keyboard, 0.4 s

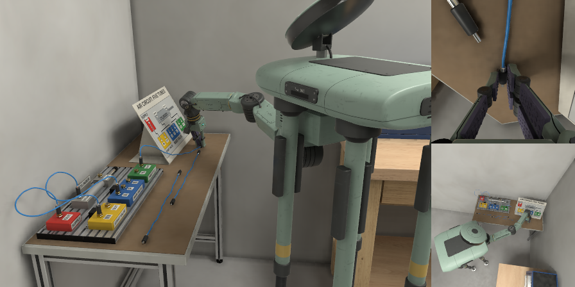R -85 636 1816, 18 94 29, -83 -1 55, 13. Base. Camera 1462, -1 33 94, 100 2 0

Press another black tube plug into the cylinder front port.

> a7 r41 s30 k3 e2 j4 x13
